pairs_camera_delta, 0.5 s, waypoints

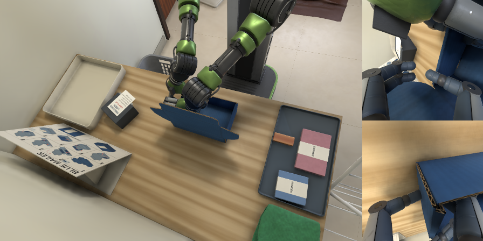R 9 -67 990, 25 69 68, 86 17 -48, 2, tips 0 -8 125, 12 11 128, -12 11 129. L -51 -41 907, -67 8 74, 68 47 56, 17, tips 0 14 126, 12 -21 131, -12 -20 130. Base. Camera 884, -19 -39 -90

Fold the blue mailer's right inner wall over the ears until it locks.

R: position x=+0 y=+0 z=+4 rotation rx=+0.2 ry=+0.2 rz=+0.1 grip=-2 thumb thumb_x=+0 thumb_y=+11 thumb_z=-5 index index_x=+0 index_y=-10 index_z=-6 middle middle_x=+0 middle_y=-18 middle_z=-14 | L: position x=+10 y=+6 z=+15 rotation rx=+0.2 ry=+0.1 rz=+0.1 grip=+15 thumb thumb_x=+0 thumb_y=+16 thumb_z=+7 index index_x=+0 index_y=-1 index_z=+0 middle middle_x=+0 middle_y=-1 middle_z=+0 | base forward=+0 left=+0 turn_left=+0.0
